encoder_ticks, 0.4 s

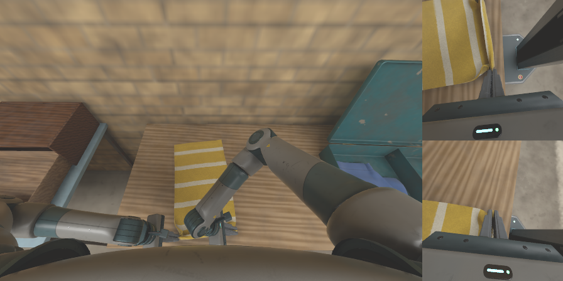R joints 59 -5 -135 109 -112 93 37, 218 -99 28, 0 -57 -82, -100 -7 5, 6. L joints 31 54 -106 132 16 -53 11, 192 154 29, 0 -38 -93, -100 -8 3, 2. Torso joints 894. Base. Head 0 54. Camera 127 2 829, 59 0 -81, 0 -100 0
2715,1992,514,3289,769,3111,2474,6,2401,2661,842,3553,2228,1444,2175,2,894,0,0,2048,2048,2661

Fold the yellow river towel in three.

2705,1987,508,3291,764,3117,2490,30,2392,2663,841,3556,2220,1439,2178,30,894,0,0,2048,2048,2661
